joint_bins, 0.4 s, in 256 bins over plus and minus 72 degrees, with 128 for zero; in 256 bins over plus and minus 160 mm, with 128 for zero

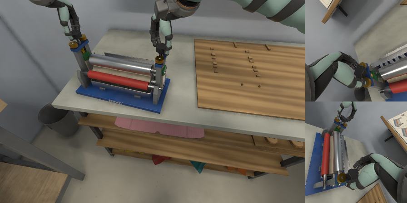R joints 113 50 -63 93 108 -93 70, 590 -23 196, -2 -2 -100, 88 48 -3, 41, tips 13 12 105, 18 66 106, 3 66 105. L joints 107 67 -64 84 104 -99 75, 669 245 196, -3 3 -100, -100 -6 3, 41, tips 13 -13 104, 17 -66 105, 3 -66 105. Torso joints 126. Base. Head 0 34. Camera 233 1 402, 62 0 -78, 0 -100 0

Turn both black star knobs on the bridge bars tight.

115 120 149 105 161 122 40 133 128 128 128 128 128 128 128 128 128 148 112 100 112 146 88 215 128 128 128 128 128 128 128 128 128 128 128 128 128 128 128 128
